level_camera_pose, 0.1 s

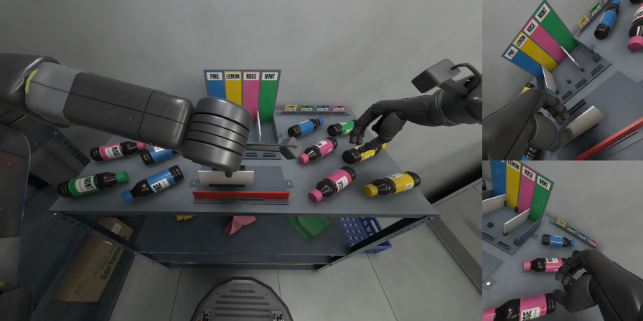R 279 254 283, -17 98 1, 2 0 100, 14, tips 15 33 124, 23 61 125, 7 61 125, -10 40 66, -21 39 60. L -32 314 258, -11 99 3, -2 3 -100, 13, tips 15 -33 125, 24 -61 125, 7 -61 125, -10 -40 66, -21 -39 60. Base. Head 2 40. Camera 1290, 0 74 67, 100 0 0
R570563321483598501502500600014t500500500i500500500m500500500r500500500l500500500 L492579315489599503498503400013t500500500i500500500m500500500r500500500l500500500 B500500500 E500500

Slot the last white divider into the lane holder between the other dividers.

L492582315489599503498503400014l499500499
